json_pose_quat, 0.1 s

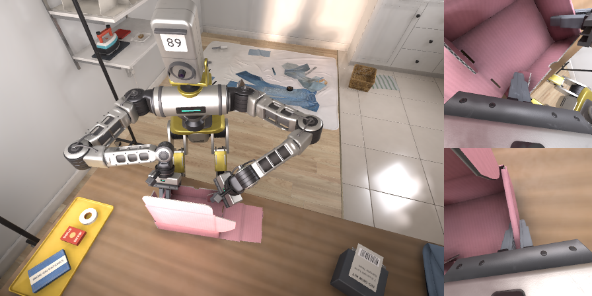R 402 -109 37, 46 -11 -88, -19 -98 2, 9. L 408 80 53, -11 -52 -85, -85 -39 34, 0. Base. Camera 834 91 850, -65 3 -76, 5 100 0
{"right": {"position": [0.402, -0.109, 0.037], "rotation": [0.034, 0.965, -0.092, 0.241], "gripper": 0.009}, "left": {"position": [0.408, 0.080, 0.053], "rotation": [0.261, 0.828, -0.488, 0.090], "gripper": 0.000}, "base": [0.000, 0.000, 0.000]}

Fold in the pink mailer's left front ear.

{"right": {"position": [0.402, -0.109, 0.028], "rotation": [0.045, 0.966, -0.088, 0.238], "gripper": 0.000}, "left": {"position": [0.401, 0.077, 0.053], "rotation": [0.266, 0.825, -0.489, 0.093]}}
